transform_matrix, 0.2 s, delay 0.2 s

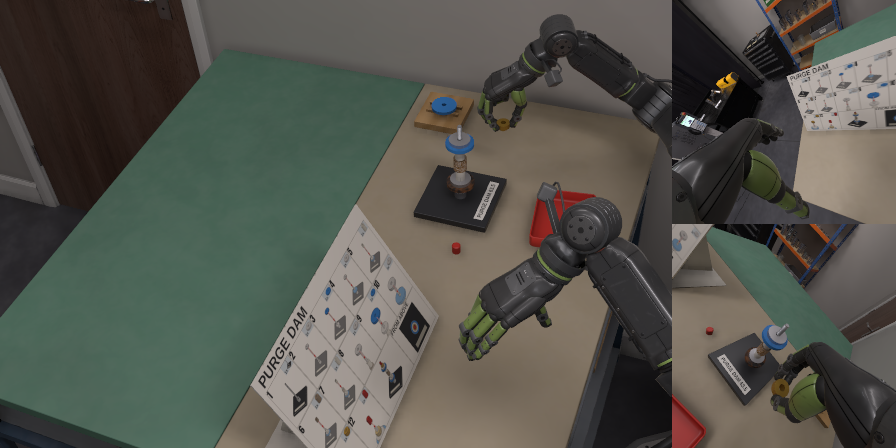R 297 -580 180, 1 1 -100, 96 -27 0, 19, tips 15 27 124, 24 60 126, 6 62 125, -11 43 56, -22 42 51. L 525 75 364, 0 0 -100, -100 0 0, 96, tips 15 12 123, 21 -106 124, 4 -106 125, -13 -107 122, -28 -104 102. Base. Camera 838 887 1459, -8 -71 -70, -97 21 -10
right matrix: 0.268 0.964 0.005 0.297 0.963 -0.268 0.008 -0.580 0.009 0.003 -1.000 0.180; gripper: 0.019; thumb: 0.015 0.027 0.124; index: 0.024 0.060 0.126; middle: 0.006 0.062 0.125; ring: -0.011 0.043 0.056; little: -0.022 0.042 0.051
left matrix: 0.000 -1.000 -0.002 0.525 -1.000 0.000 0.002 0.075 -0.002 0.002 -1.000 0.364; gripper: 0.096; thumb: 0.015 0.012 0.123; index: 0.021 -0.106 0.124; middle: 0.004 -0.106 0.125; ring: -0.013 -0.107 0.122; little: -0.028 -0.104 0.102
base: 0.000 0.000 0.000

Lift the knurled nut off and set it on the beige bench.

right matrix: 0.536 0.844 0.001 0.250 0.844 -0.536 0.009 -0.589 0.008 -0.004 -1.000 0.112; gripper: 0.004; thumb: 0.015 0.036 0.122; index: 0.023 0.054 0.124; middle: 0.006 0.058 0.123; ring: -0.011 0.044 0.055
left matrix: 0.000 -1.000 -0.001 0.525 -1.000 0.000 0.002 0.075 -0.002 0.001 -1.000 0.364
